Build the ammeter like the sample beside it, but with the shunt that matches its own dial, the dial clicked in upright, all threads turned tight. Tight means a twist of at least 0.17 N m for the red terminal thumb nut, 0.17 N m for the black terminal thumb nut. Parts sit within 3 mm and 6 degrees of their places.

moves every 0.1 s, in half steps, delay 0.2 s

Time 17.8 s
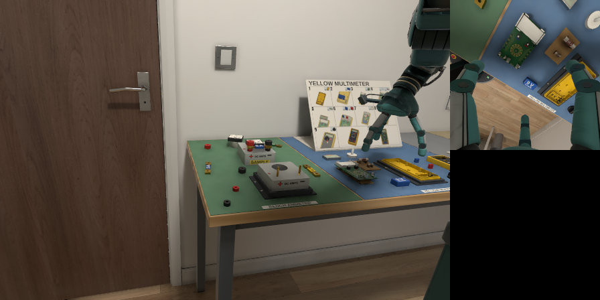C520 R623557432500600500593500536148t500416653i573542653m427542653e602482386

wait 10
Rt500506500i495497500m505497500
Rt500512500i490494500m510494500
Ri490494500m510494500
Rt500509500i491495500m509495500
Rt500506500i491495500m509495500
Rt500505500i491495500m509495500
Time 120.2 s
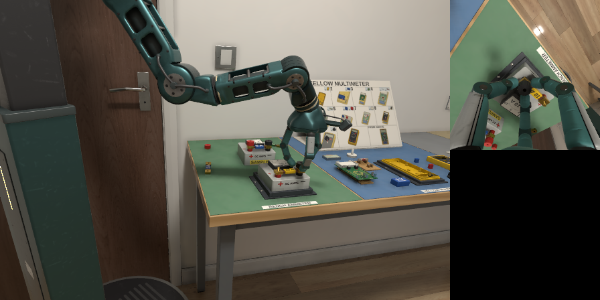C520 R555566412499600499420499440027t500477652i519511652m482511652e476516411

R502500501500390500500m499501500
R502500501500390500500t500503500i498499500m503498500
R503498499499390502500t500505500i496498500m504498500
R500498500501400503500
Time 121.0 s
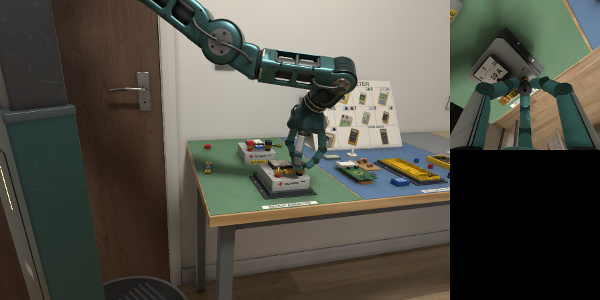C520 R555566412500600500553500415022t500480653i517510652m483510653e501492407

R499502502500510500500t500507497
R500502500500550500500t500505498m506496496
R500500500500588500500t500505498i493496496m508495496
R498498499500608500500t500507498i492495496m510495496
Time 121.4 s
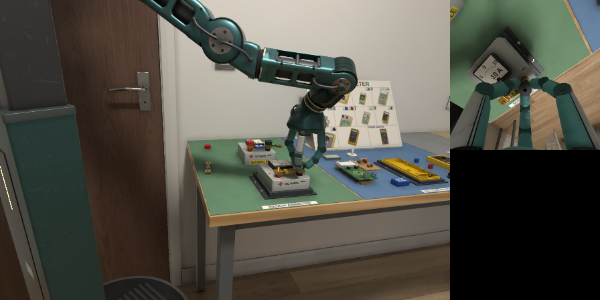C520 R555566412500600500552500414020t500482652i516509652m484509652e500493407

R498498499500610500500t500508497i490495495m511494495
R500500500500610500500t500509496i489494494m512493494
R500500500500612500500t500510495i487493493m513493493
R500498500501612498500
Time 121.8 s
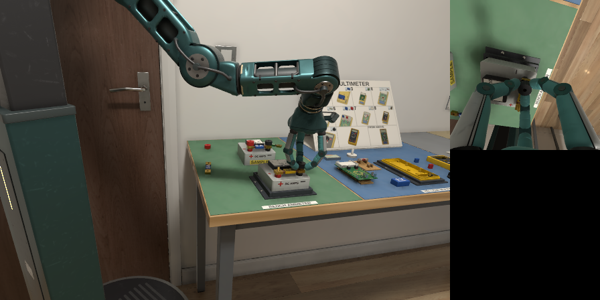C520 R555566412499600500483500401019t500482652i516509652m485509652e487507407

R499498502499610497500t500507497i491495496m509495495
R499500502498610499500t500502499i497499499m503498499
R500498500500600500500t500499500i501500500m499500500
R500498500501560498500t500498500i501501500m499501500
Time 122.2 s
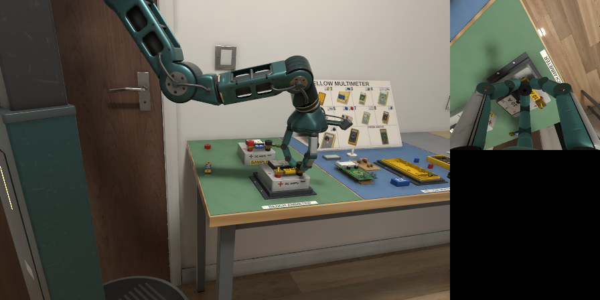C520 R555566412500600500417500445019t500482652i515509652m485509652e475516411

R500500500500512500500t500498500i502501500m498501500
R499500502499454502500t500498500i502501500
R498500499499412502500t500498500m498501500
R501500498500392500500m498501500
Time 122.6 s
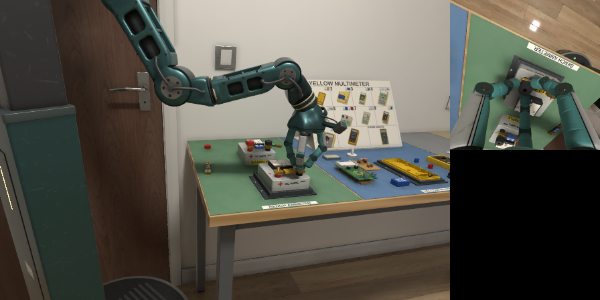C520 R555566412500600500402500482024t500480652i518510652m483510652e473517414

R500502500502388501500t500498500i501501500m498501500
R500500500503390499500
R500500500501390498500i502501500m499501500
R503498499500390500500
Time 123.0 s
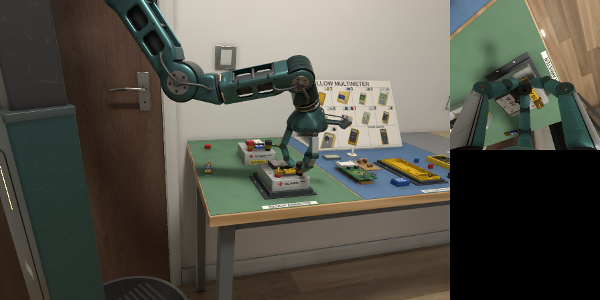C520 R555566412499600500442499418028t500477652i519511652m481511652e481512408

R503498499500390500500t500502500i497499500m503498500
R502498501500390500500t500504500i496498500m504498500
R499500502500400500500m504498500
R499498502502438501500t500504500i496498500m504497500
